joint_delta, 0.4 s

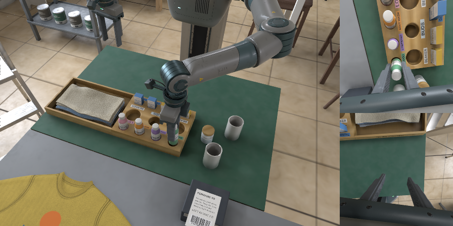R joints 98 57 -83 135 -78 97 -91, 428 -262 928, 0 0 -100, -18 -98 0, 66. L joints 96 22 -100 70 98 -85 -41, 735 148 853, -1 0 -100, -100 -4 1, 31. Torso joints 588. Camera 1239 329 1579, -61 -24 -76, -38 92 2

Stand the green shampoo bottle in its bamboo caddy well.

L493499499498495505499497
